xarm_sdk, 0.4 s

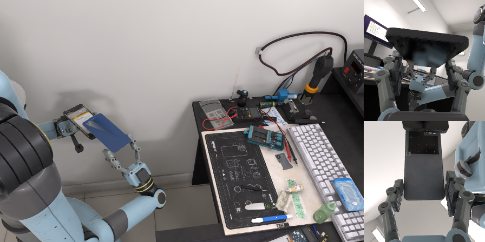R 297 -160 900, 6 66 75, -100 9 0, 70. L 303 0 871, 10 -76 64, -97 7 24, 71. Camera -21 -603 1656, 53 35 -77, 60 -80 5
right.set_servo_cartesian([296.8, -160.3, 900.4, 0.1, 41.2, 84.8])
right.set_gripper_position(569)
left.set_servo_cartesian([303.3, -0.1, 871.0, 20.3, -47.0, 70.6])
left.set_gripper_position(580)

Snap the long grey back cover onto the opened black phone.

right.set_servo_cartesian([298.1, -122.3, 887.2, 0.7, 40.9, 85.2])
right.set_gripper_position(523)
left.set_servo_cartesian([303.5, -0.3, 871.2, 20.2, -47.0, 70.6])
left.set_gripper_position(457)
